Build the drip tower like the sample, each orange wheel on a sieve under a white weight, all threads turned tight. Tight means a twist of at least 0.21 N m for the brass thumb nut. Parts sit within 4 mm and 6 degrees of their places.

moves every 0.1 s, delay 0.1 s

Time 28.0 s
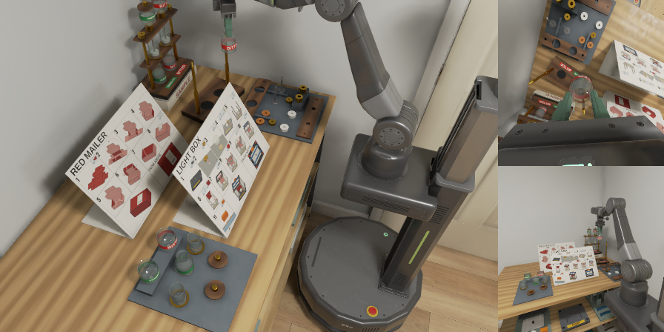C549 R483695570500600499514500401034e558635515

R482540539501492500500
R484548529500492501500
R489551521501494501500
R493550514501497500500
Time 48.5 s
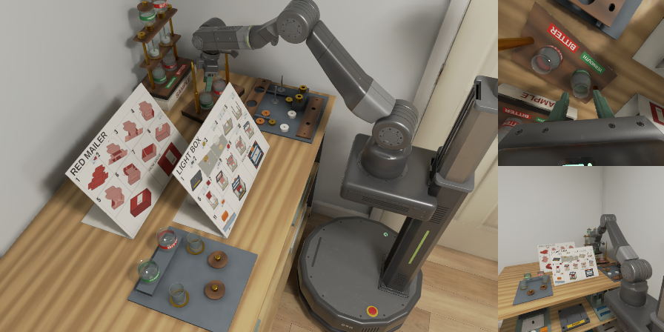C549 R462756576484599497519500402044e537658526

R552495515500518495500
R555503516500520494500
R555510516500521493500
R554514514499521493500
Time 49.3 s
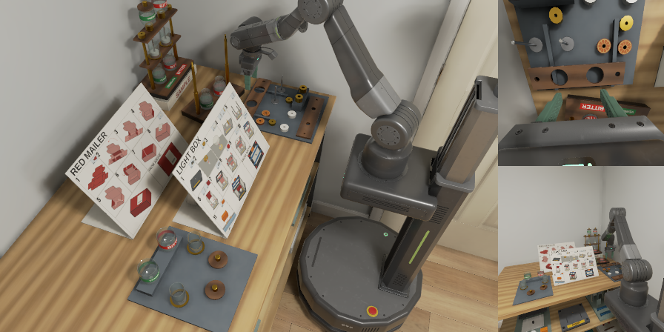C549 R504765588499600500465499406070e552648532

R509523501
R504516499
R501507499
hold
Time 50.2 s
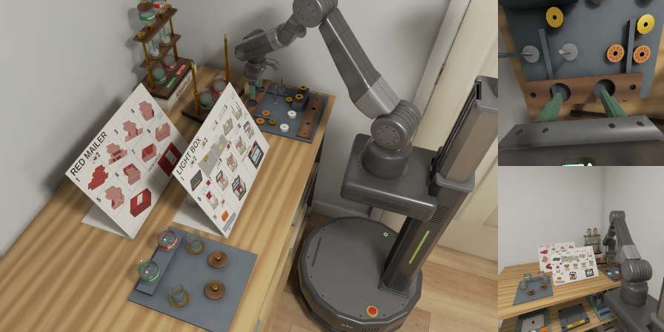C549 R508777589501600500465500406070e549653537

R501512498
R501509498
R501504499
hold
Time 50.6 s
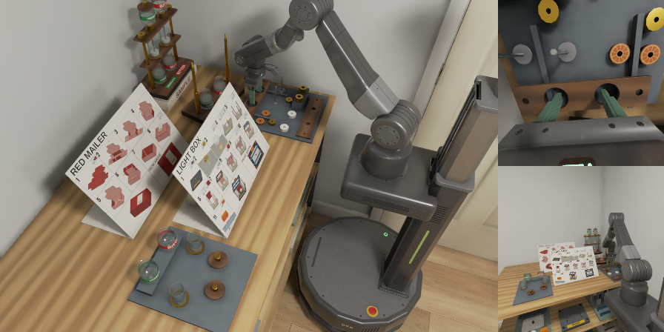C549 R508782588501600500465500406070e546656538

hold
R500499499500500500460
R500499499500500500460
R501500499500500500460
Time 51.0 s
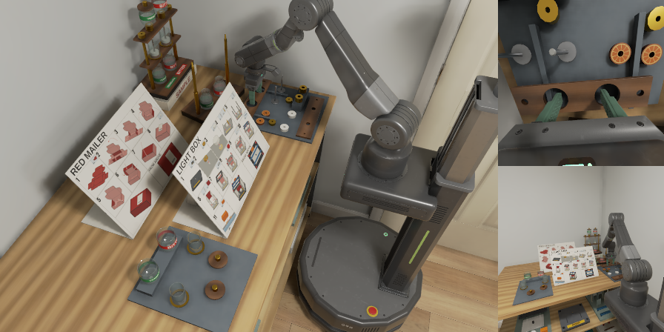C549 R508783588501600500465500406070e546656538

hold
R501499499500500500460
R500499499500500500490
R500499499500500500490
R501499499500500500490
hold
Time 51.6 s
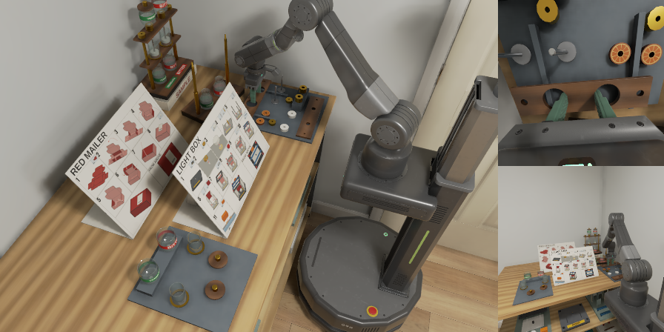C549 R508783588501600500465500406047e546656538

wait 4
R500492499
R500484499
R500475499
R501466499
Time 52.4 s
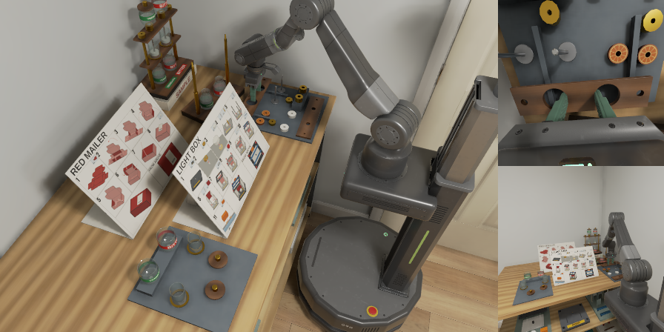C549 R508779588501600500465500406047e547654537

R499456499
R498448499
R495444499
R493443498
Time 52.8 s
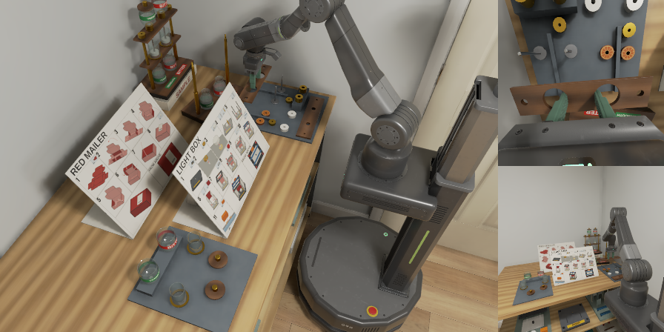C549 R507761588500600500465500406047e554646532

R489444498500501500500
R484445498
R478447497500503500500
R472450496500506500500
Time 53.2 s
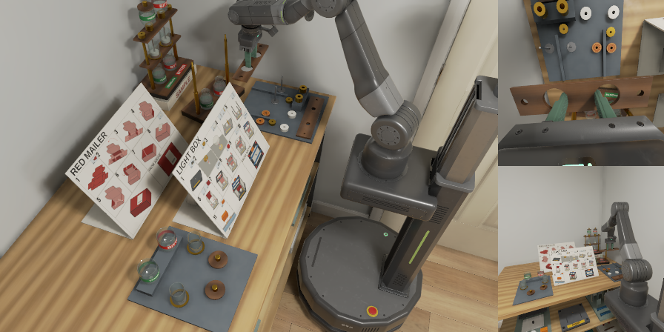C549 R502736588500600500464500407047e559639526

R465457496500507500500
R457465495500507500500
R452473495500507500500
R451481495500508500500
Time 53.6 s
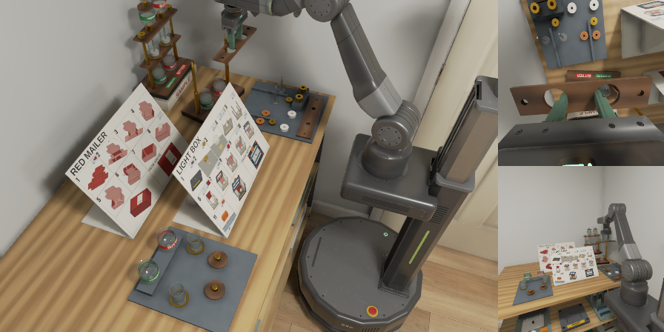C549 R486717587501600500455500411047e553642525

R457493496500507501500
R466503496500504501500
R480509497
R492512498
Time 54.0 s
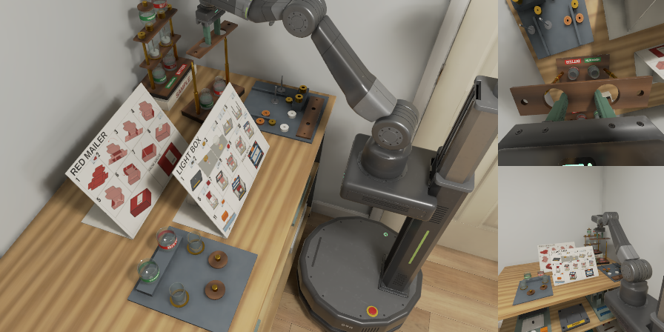C549 R467713585501600500447500415047e540656527

R499508500
hold
R501499499
hold
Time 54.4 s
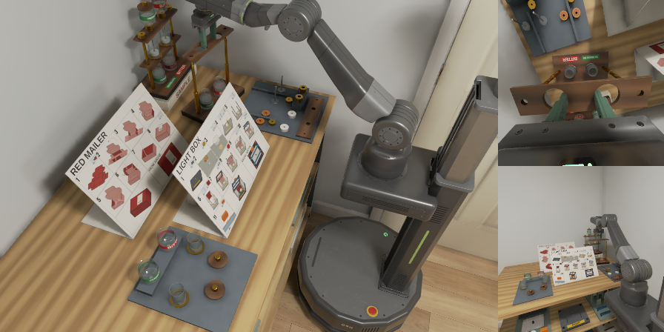C549 R465716585500600500447500415047e538658527

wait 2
R501500499
R501503499500501500500
R501505499
R501505500
R501504500501500500500
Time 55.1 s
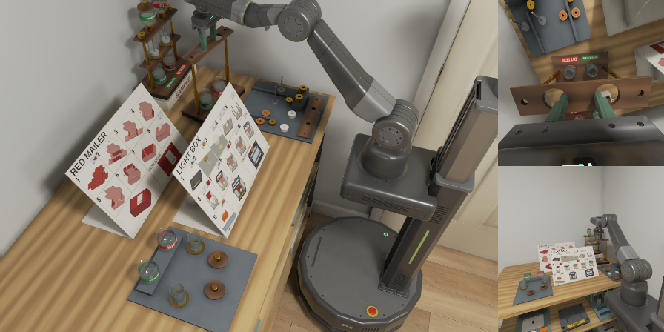C549 R465718585500600500446500416047e538658527

R501504499
R501504498
R501504499
R501505499
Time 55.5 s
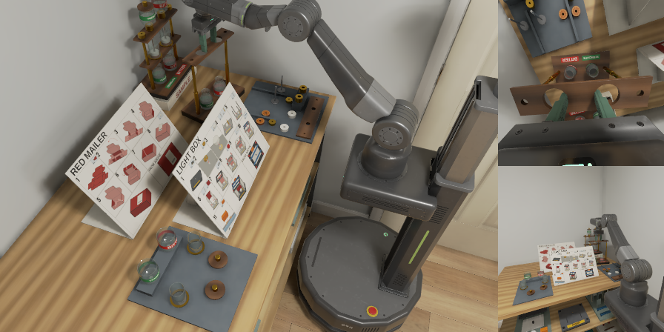C549 R465720585501600500446501416047e538658527

R501505499
R501504499
R501504499
R501505499
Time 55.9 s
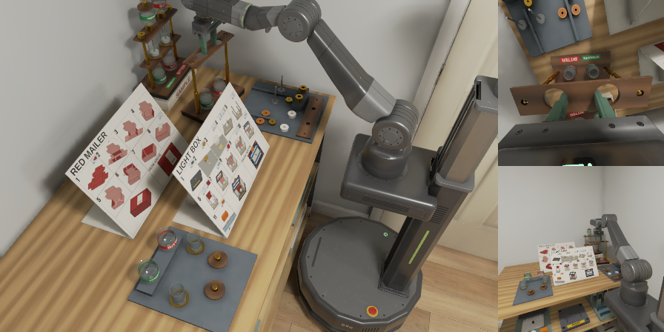C549 R465723585501600500446501416047e537658527

R501505499
R501504499
R501504499
R501505500
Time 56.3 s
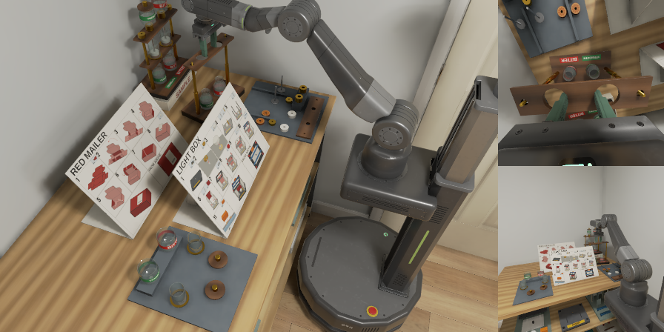C549 R465725585501600500446501416047e537658527

R501505500
hold
R501500499
hold
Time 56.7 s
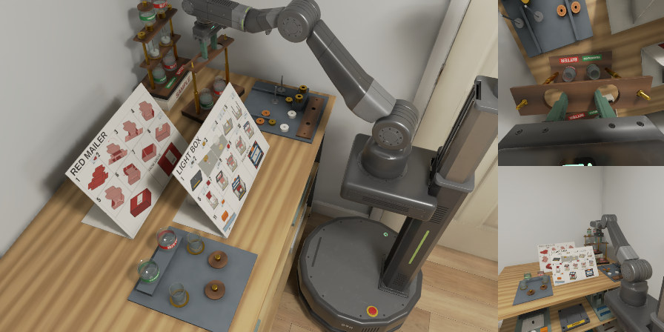C549 R465727585501600500446501416047e537659527

hold
R501506499
R501516499
R501526499
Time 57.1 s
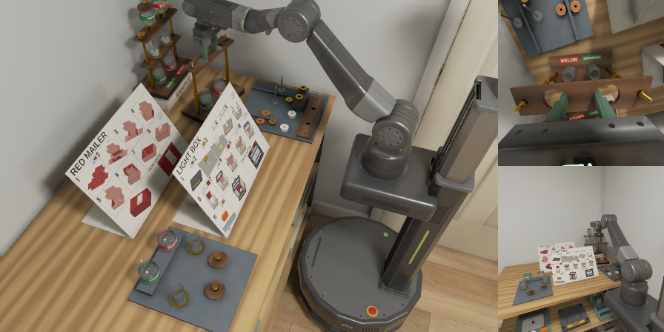C549 R465729585500600501446501416047e537659527

R500532499
R501535499
R501534500
R501528500
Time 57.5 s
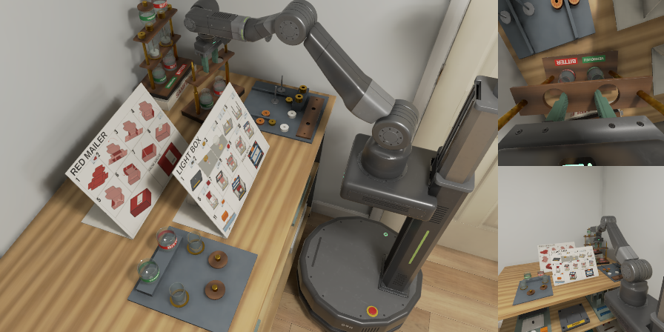C549 R465744585501600500446501416047e535662528

R501521499
R501514499
R501509499
hold
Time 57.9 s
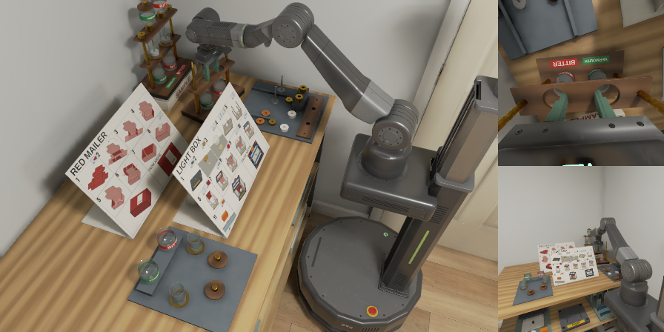C549 R465753585501600500446501416047e533665529

hold
hold
R500500499500500500514
hold
hold
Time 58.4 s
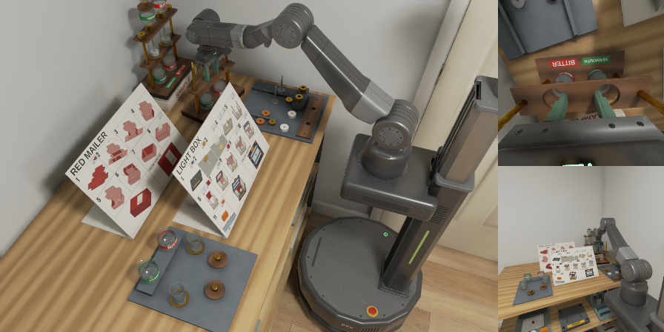C549 R465754585500600500446500416047e533665529

R501499500
hold
hold
R501499499
hold
